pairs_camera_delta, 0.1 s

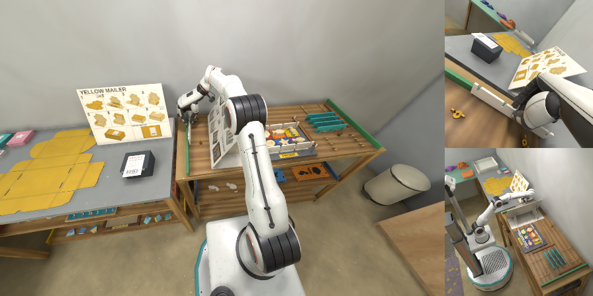R -197 -160 877, -10 65 76, -99 3 -16, 0, tips 21 56 176, 33 77 178, 7 77 178, -14 59 81, -31 58 73. Base. Camera 652, 0 -64 -77

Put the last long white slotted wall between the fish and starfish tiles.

position x=-1 y=-27 z=-32 rotation rx=+0.0 ry=+1.5 rz=+1.7 thumb thumb_x=+5 thumb_y=+35 thumb_z=-16 index index_x=-3 index_y=-18 index_z=-8 middle middle_x=+0 middle_y=-16 middle_z=-9 ring ring_x=+0 ring_y=+2 ring_z=-2 little little_x=+0 little_y=+1 little_z=-1
